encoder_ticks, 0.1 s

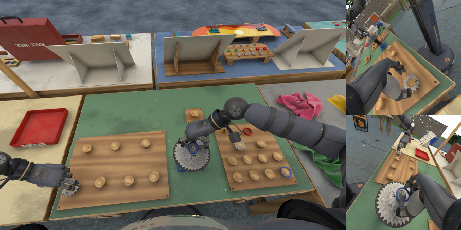R joints 41 52 -65 115 90 -57 -29, 353 -101 159, -25 9 -96, 16 99 5, 23, tips 16 20 107, 17 73 108, 6 44 68, -10 42 60, -22 40 54. L joints -27 65 1 97 -77 74 73, 276 402 68, 0 -4 -100, 16 99 -4, 51, tips 15 -14 124, 24 -80 126, 7 -80 125, -9 -40 66, -21 -39 59. Torso joints 849. Base. Head -5 55. Camera 122 -6 721, 57 -5 -82, -8 -100 0
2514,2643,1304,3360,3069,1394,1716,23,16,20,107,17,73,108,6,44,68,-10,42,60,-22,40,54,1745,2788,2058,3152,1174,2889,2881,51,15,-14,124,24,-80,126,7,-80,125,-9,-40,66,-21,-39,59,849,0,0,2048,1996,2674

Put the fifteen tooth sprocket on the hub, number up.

2511,2644,1303,3363,3066,1397,1717,9,16,22,106,17,68,106,6,44,68,-10,42,60,-21,40,54,1745,2788,2058,3152,1174,2889,2881,51,15,-14,124,24,-80,125,7,-80,125,-9,-40,66,-22,-39,59,849,0,0,2048,1997,2674
